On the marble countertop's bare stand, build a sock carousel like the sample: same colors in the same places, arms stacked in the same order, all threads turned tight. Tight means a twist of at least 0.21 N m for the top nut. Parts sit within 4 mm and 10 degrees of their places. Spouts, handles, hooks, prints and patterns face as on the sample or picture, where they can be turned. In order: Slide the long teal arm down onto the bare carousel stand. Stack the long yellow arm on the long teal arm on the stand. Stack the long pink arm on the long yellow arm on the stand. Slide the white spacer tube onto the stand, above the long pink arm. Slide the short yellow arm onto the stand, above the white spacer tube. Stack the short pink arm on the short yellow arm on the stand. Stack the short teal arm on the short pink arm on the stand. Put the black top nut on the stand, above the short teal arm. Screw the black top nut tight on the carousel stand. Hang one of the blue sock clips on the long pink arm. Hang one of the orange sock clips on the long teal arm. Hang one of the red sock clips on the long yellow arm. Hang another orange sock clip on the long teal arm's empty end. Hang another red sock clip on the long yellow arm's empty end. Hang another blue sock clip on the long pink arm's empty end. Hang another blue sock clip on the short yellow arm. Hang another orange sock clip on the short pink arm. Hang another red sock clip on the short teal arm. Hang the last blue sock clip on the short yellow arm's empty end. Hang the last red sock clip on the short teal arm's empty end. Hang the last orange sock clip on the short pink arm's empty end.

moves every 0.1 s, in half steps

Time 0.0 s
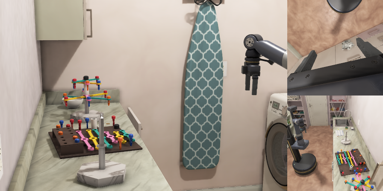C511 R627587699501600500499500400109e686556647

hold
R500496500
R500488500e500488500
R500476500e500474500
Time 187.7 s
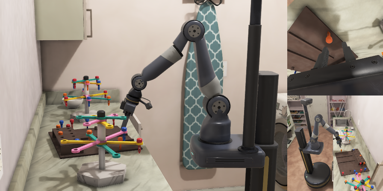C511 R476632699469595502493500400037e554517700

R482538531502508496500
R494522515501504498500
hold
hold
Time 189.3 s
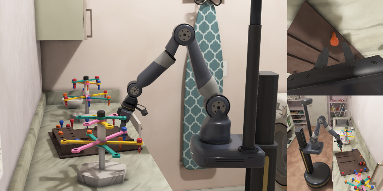C511 R473641702470595503490500401037e546521701

R500530500
R502516501
R502504501
hold
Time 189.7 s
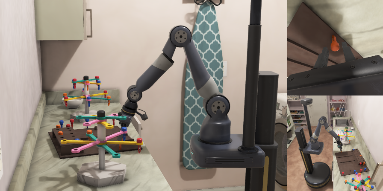C511 R473645702470595503490500401037e543523701

hold
R502500501500502500462
hold
hold
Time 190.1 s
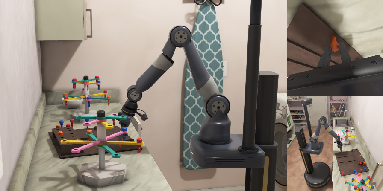C511 R473645702471595504489500401022e542523701

hold
hold
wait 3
R506482501
R516464498
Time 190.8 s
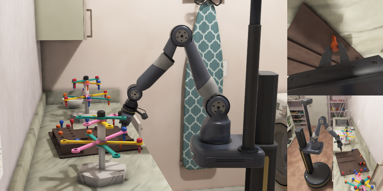C511 R474643702470595504489500401020e544522701

R531446490500498500500
R543434477
R550428461
R548428447498498499500
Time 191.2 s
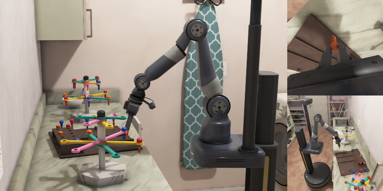C511 R483628696470595503490500401020e559516700

R543432432
R537440422
R531444415500498500500
R526448411
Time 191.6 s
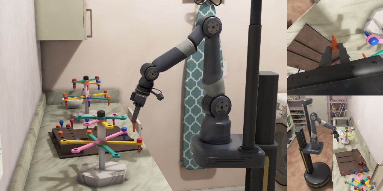C511 R491615679470595503491501400020e574512698

R522454407498498499500
R516460404
R512464403
R511468400498498499500
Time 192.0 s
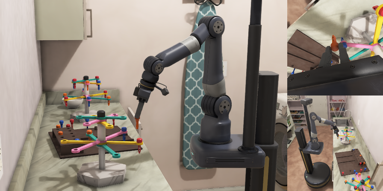C511 R495606657470595503491500400020e577512696

R508472398
R503474399500498500500
R501476400
R499480399498498499500
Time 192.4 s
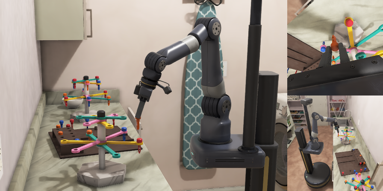C511 R495601634470595503492501400020e571514688

R495486397498498499500
R491490397
R484494397500498500500
R478500401
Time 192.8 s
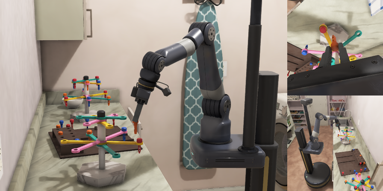C511 R493599611470595503494501400020e563519674

R470508406498498499500
R461518411
R451530428497498501500
R446538448
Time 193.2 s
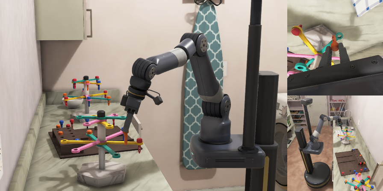C511 R483604593471596502495500400020e553530658

R452538475499498502500
R463530495
R481514505
hold
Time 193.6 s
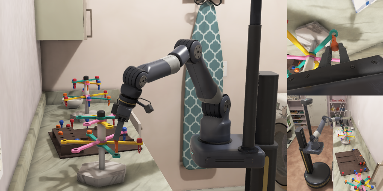C511 R477609591470595501495500400020e547536654

hold
R502498501
R502500501
R502508501500502500500
R499516502500504500500
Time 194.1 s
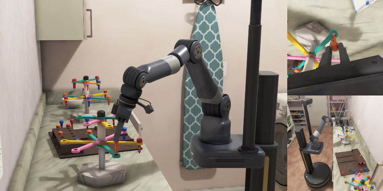C511 R477610590470595502495500400020e547536653

R499524502
R501530503
R503532503
R503530503
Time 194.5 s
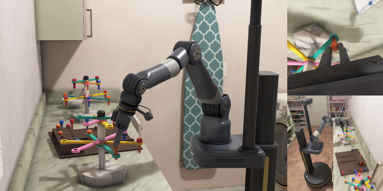C511 R476617590470595502494500400020e546538652

R502518501
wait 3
R501498503
hold
R500498504
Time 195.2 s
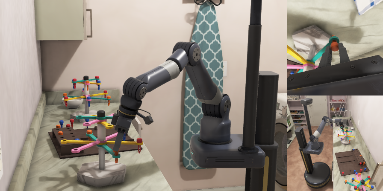C511 R476619590470595502494500400020e545539652

hold
hold
hold
R501506503
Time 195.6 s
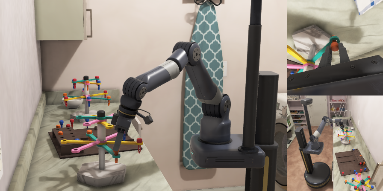C511 R476619590470595502494500400020e545538652

R501512503
R503514503
R503512503
R503508503
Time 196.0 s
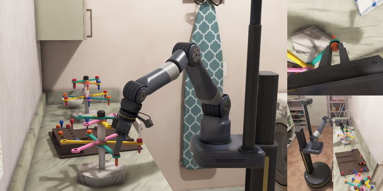C511 R476623591470595502494500400020e545539651

R503502503
hold
hold
R503500503500500500517
hold
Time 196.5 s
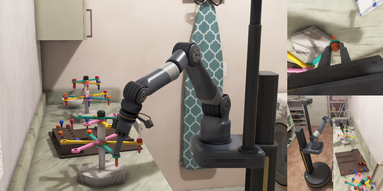C511 R477623591470595502494500400028e545539651

R501498503
hold
hold
hold
R504486502
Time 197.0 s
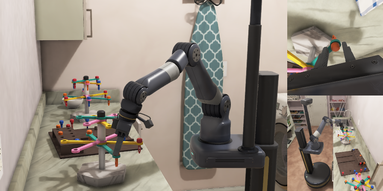C511 R477623591470595502494500400037e545539651

R506474501
R515476500
R528484501
R543484506501498503500
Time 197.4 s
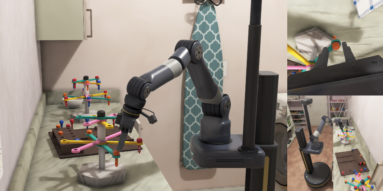C511 R481618591470595502494500400037e547537652

R556478516499498506500
R565474540499498506500
R563472565499496506500
R550474585501496507500
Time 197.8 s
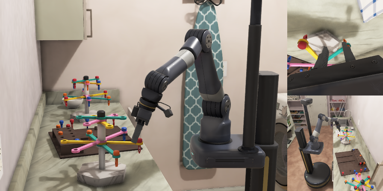C511 R494613601464593500497499400037e558526662

R537480599501496507500
R523486606501496507500
R512488610501496507500
R505490612501498507500
